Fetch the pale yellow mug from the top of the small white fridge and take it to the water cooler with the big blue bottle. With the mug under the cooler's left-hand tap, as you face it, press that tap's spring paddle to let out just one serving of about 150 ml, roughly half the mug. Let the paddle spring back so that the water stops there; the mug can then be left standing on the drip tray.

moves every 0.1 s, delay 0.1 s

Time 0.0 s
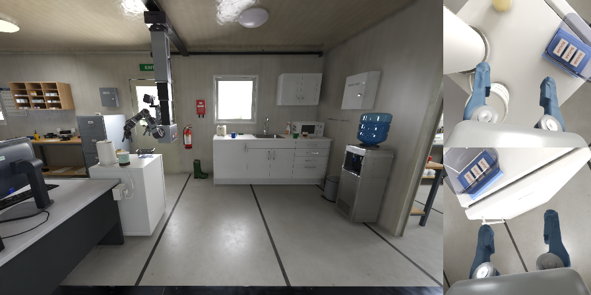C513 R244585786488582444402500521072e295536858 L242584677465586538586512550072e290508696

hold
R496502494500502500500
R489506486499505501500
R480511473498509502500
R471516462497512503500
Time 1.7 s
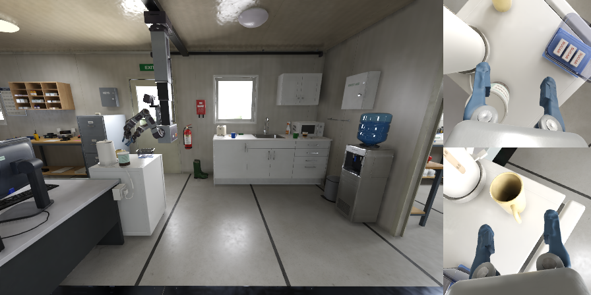C513 R200609728443565450434499575072e257548804 L242584677465586538586512550072e290508696

R484509477495507503500
R491504489
R497501496499502502500
hold
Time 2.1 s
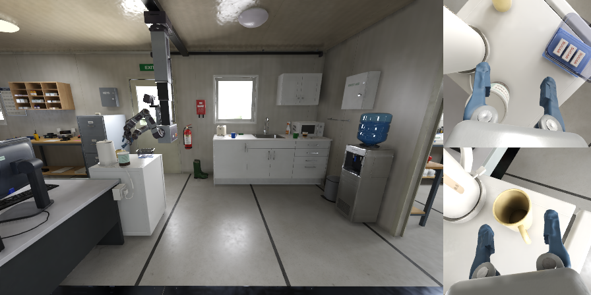C513 R196611722438562451438500579072e257553797 L242584677465586538586512550072e290508696

R500500500
R500500501500500500500
hold
R499500500500499500500
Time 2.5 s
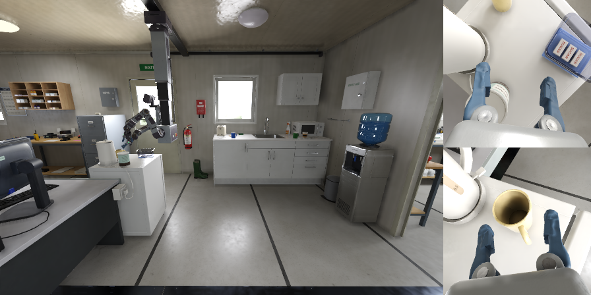C513 R196611722438561452439500579072e257553797 L242584677465586538586512550072e290508696

R498501498499496501500
R497503496498493502500
R496506495496488504500
R495510494494485506500
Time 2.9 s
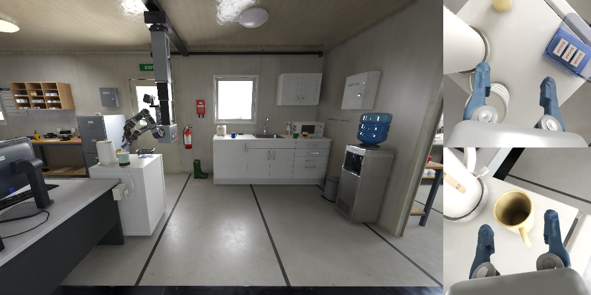C513 R195612721440559445433500574072e256555798 L242584677465586538586512550072e290508696

R496515494491488509500
R496519495488493511500
R495522494488498511500
R493523492490500509500
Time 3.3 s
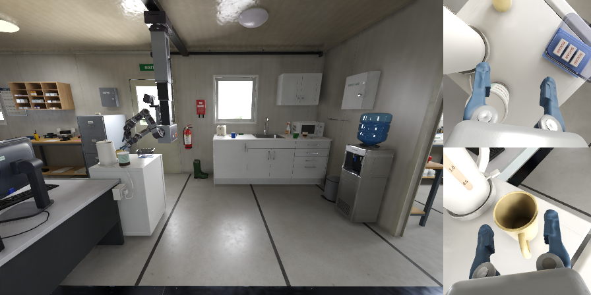C513 R194618718441544433425500566072e255565801 L242584677465586538586512550072e290508696

R490518488494500506500
R489513487
R491508489
R493505493
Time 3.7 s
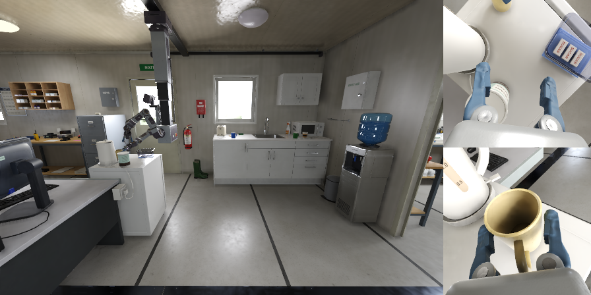C513 R190624714439538430425500566072e257574795 L242584677465586538586512550072e290508696

R496502496
hold
hold
R500500500500500500460
R500500500500500500490
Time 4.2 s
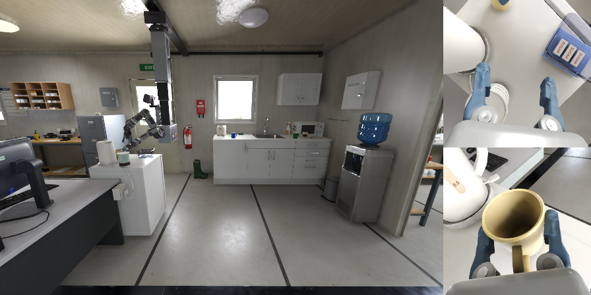C513 R189624713439538430425500566072e257575793 L242584677465586538586512550072e290508696

R500500500500500500490
R500500500500500500490
hold
hold
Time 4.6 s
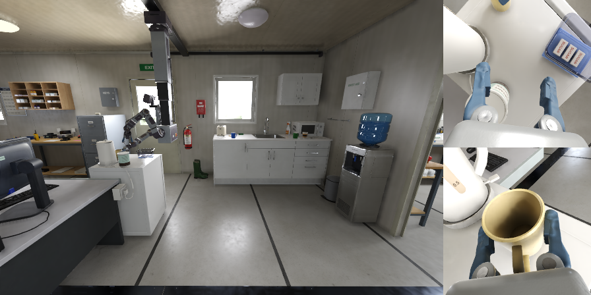C513 R189624713439538430425500566071e257575793 L242584677465586538586512550072e290508696

hold
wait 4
R500497500
R500492500
R500484500
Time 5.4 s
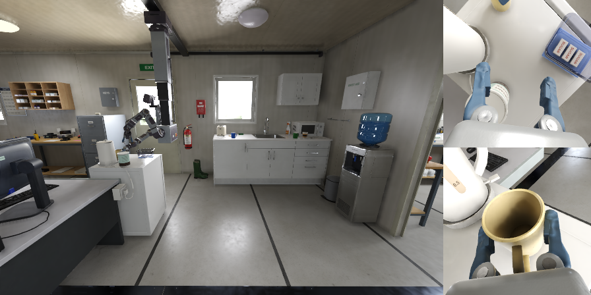C513 R189623713439538431425500566071e257574793 L242584677465586538586512550072e290508696

R499476499
R500474499
R500476500
R500483500
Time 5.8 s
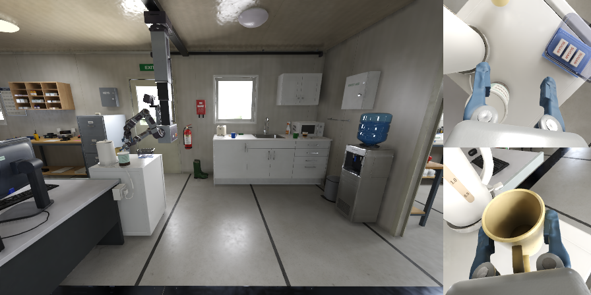C513 R189615713439538431425500566071e256568796 L242584677465586538586512550072e290508696

hold
hold
hold
hold
R500491500
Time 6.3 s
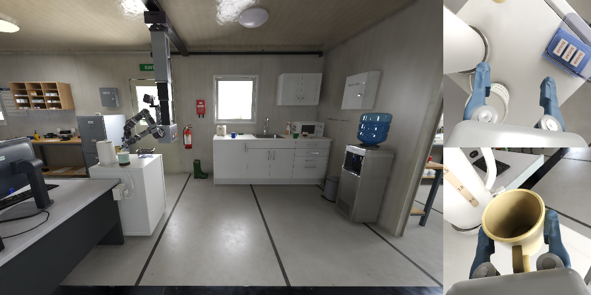C513 R189613713439538430425500566071e256567796 L242584677465586538586512550072e290508696

R500481500
R502468501
R505462503
R516464508499501500500
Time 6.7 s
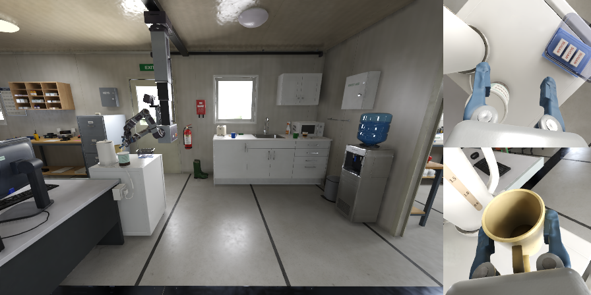C513 R190604714439538431425500566071e256560799 L242584677465586538586512550072e290508696

R527472512499502500500
R539482517500503500500
R547488520500503500500
R551492521500503500500
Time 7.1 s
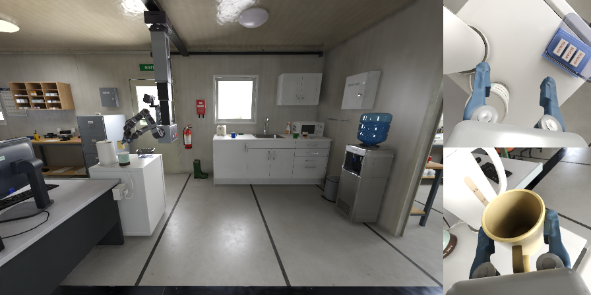C513 R203596719436537433427500569071e257550809 L242584677466586538586512550072e290508696

R552493522500503500500
R552493522500503500500
R552493522500503500500e509482518
R552493522500503500500
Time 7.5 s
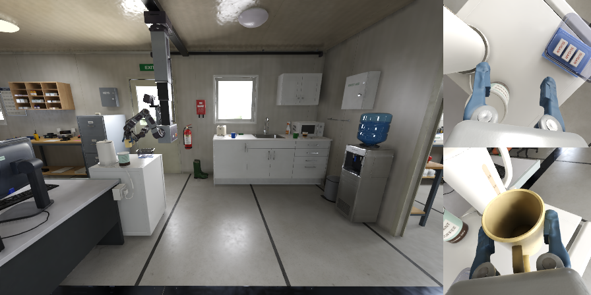C513 R222593728433537435430500572071e260544818 L242584677466586538586512550072e290507696

R551494521500503500500
R543495518499503500500
R532496514
R518497508500502500500
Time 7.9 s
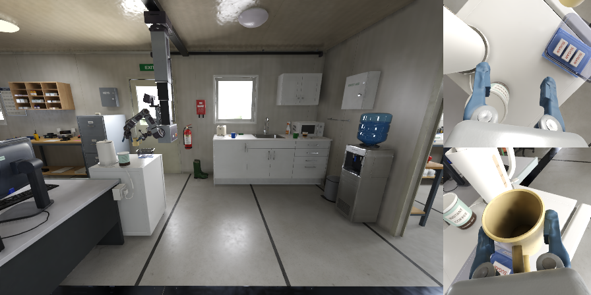C513 R237591734431537437433500574071e263538820 L242584677466586538586512550072e290507696

hold
hold
hold
R500500500
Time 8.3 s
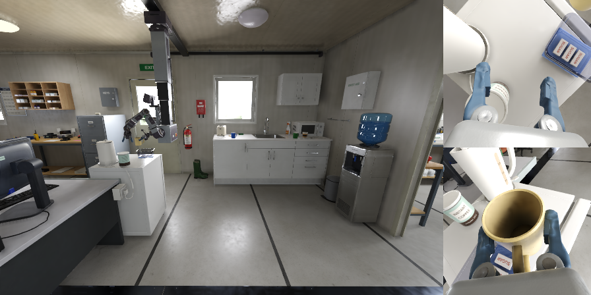C513 R240591735431537438434500575071e263536819 L242584677465586538586512550072e290507696

hold
hold
B497498497
B492495491
B486492484
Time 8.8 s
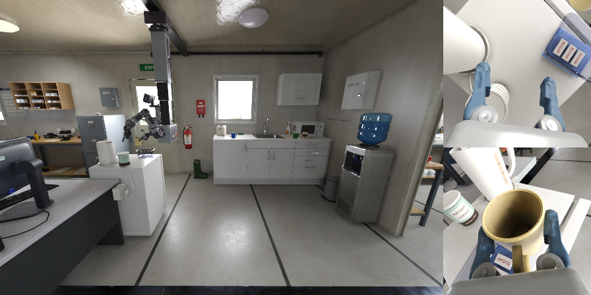C513 R241591737430537439434500575071e265536820 L243584679466586538586512549072e290507697

B479488478
B473485473
B468482467
B464480461
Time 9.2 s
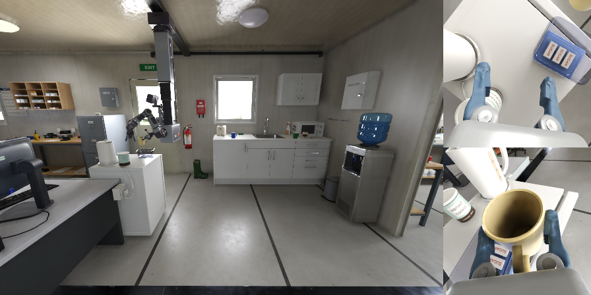C513 R252591751425537445441500581071e283536831 L249584693469586541590512542072e298507707

B459478456
B454475452
B450473448
B447471444
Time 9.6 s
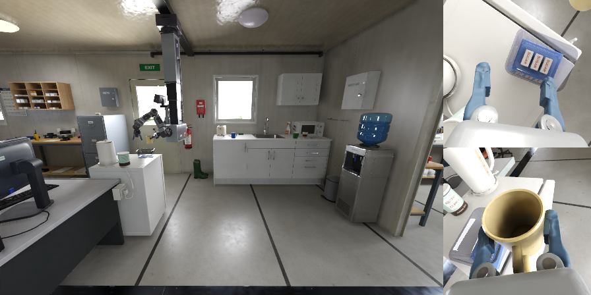C513 R269591769419537455451500587071e315536848 L259584712475586544594512530072e312507722

B444470440
B441469438
B439468436
B437468434
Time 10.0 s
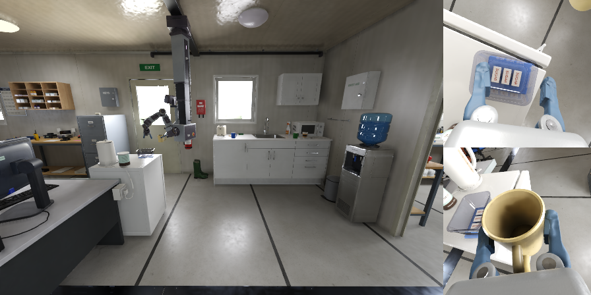C513 R300591793412537470468500595071e360536862 L279584739483586548598512512072e333507739

B436467434
B436467434
B437467434
B438468435
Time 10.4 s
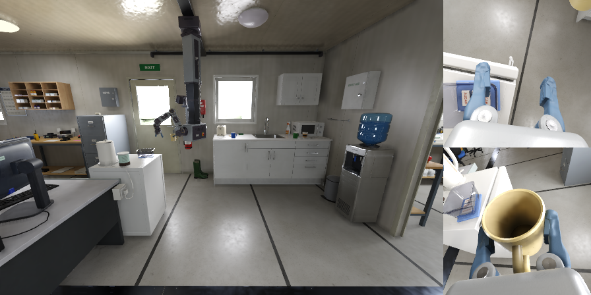C513 R338591811408537489488500599071e411536866 L307584763493586551599512492072e360507752

B440469436
B442470439
B445471442
B448472445
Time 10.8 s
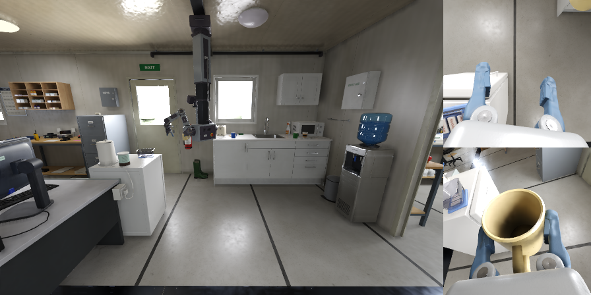C513 R377591822407537507507500600071e458536862 L336584780503586551596512473072e386507759

B452474449
B456476453
B460478458
B465481463
